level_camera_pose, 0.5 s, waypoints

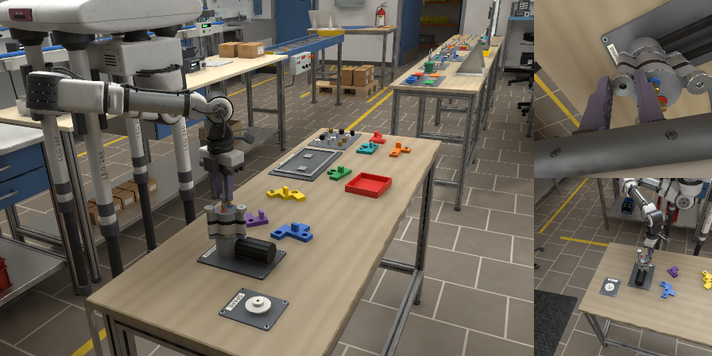R -126 480 1049, -1 100 0, 77 1 -64, 25. Base. Camera 628, -1 39 92, 100 4 0
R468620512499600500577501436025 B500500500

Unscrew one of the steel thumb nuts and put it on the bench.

R469620512499600499599501517020
